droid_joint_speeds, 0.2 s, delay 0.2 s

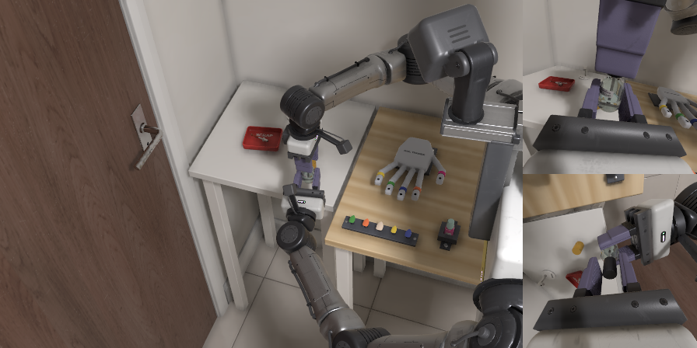R joints 66 52 -68 110 77 -98 59, 492 -266 946, 0 0 -100, 8 100 0, 30. L joints 37 -8 -58 61 140 -35 70, 491 -268 893, 7 -98 21, -100 -7 0, 31. Torso joints 316. Base. Camera 166 752 2131, 27 -61 -75, -95 -29 -11

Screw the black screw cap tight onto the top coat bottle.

[0.05, 0.01, -0.06, 0.00, 0.02, 0.04, -2.00, 0.68, 0.00, 0.00, 0.00, 0.00, 0.00, 0.00, 0.00, 1.00, 0.001, 0.000, 0.000, 0.00]
